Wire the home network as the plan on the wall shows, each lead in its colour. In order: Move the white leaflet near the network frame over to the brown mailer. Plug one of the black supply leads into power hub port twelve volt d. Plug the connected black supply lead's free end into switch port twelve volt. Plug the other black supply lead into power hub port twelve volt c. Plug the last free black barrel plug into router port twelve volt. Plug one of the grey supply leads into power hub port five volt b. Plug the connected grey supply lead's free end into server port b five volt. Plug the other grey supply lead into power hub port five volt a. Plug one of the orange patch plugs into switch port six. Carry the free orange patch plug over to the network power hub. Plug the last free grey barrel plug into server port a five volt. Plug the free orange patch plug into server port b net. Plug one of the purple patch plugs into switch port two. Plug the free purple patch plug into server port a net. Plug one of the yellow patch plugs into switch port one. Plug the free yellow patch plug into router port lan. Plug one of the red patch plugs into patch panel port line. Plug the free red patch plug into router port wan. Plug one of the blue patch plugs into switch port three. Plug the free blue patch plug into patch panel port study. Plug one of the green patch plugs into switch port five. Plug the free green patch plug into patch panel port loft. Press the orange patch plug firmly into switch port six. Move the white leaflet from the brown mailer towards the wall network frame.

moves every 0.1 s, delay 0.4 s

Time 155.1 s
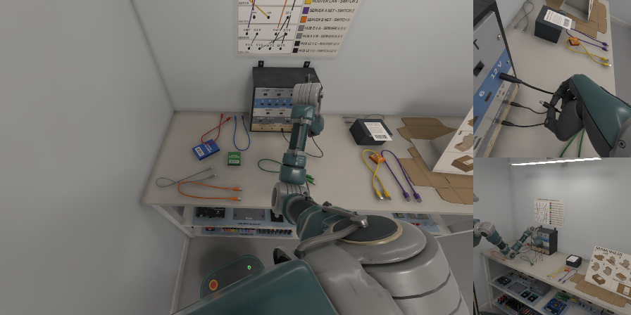C555 R569626375482593531596524484000t518536607i519555608m507545563r490544556l478542551e539622296

R498499498
R494497495502497500500
R489495491504493501500
R484492487505490501500
R482490485505489501500
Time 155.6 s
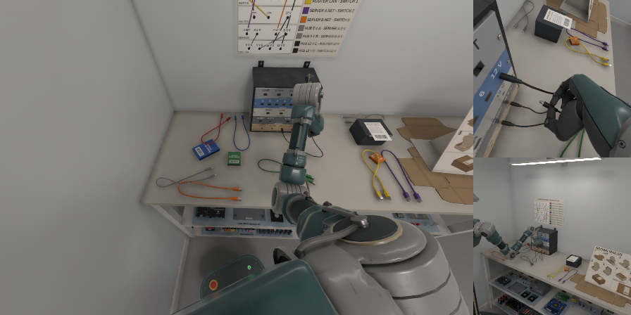C555 R569626375481593531596524484000t518536607i519555608m507545563r490544556l478542551e539621296

R484489487506487502500
R489489489507485502500
R493487490508484502500
R494486490508484502500
R493485490508485502500e508504489
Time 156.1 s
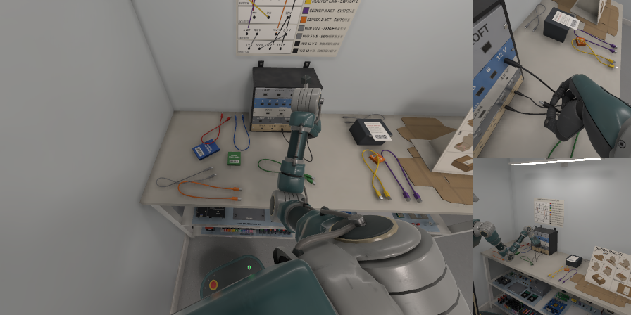C555 R562623371475591534596526500000t518536607i519555608m507545563r490544556l478542551e537625291

R493485490508485502500e516504489
R493484489507484502500e521503489
R494484489507484502500t501511494i502489493e517502491
R494486491506487502500t501510495i502490494e509501494
R495490493505490502500
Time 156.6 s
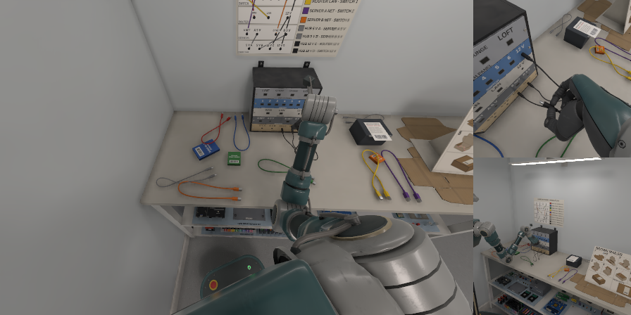C555 R558616366462584538591528529000t518536607i519555608m507545563r490544556l478542551e539628285

R497494496503494501500
hold
hold
hold
B500499500
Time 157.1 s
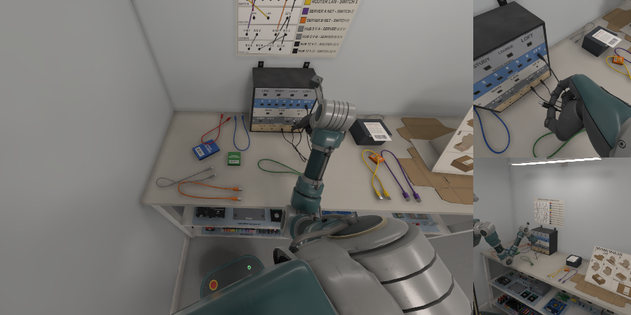C555 R554610362451579536581526552000t518536607i521555609m507545563r490544556l478542551e545630281

B497494500
B493484500
B488473500
B485463499
B482456499
